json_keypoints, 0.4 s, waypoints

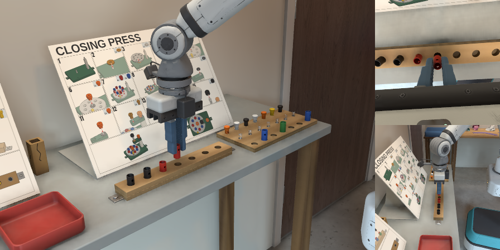R 438 445 55, 1 1 -100, 24 -97 0, 14. Camera -276 777 424, 83 -42 -38, -46 -89 -3
{"arm": {"points": [436.9, 443.8, 175.5, 433.6, 461.2, 55.6, 441.8, 428.0, 55.4]}}

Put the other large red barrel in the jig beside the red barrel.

{"arm": {"points": [435.1, 443.1, 160.7, 433.7, 453.7, 40.8, 438.2, 434.1, 40.7]}}
